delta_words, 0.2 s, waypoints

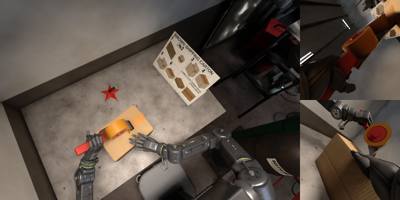R 42 913 62, -30 95 13, -88 -32 35, 28, tips 46 87 63, 26 124 77, 12 133 80, -13 125 77, -33 105 70. L -192 725 110, -31 -12 94, -80 58 -19, 0, tips 4 -19 105, 14 -32 74, 5 -27 70, -7 -21 67, -16 -24 66. Base. Camera 1821, 8 94 34, 100 -8 0

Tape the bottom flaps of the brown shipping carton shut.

R right 40 down 9 away 34 tipnear 1 cw 1 tipright 2 close 15t499500500i496495506m497491511r498496504l500499501 L right 38 away 32 tipaway 0t498495499i500501499m500500496r500501497l502501496 B500500499
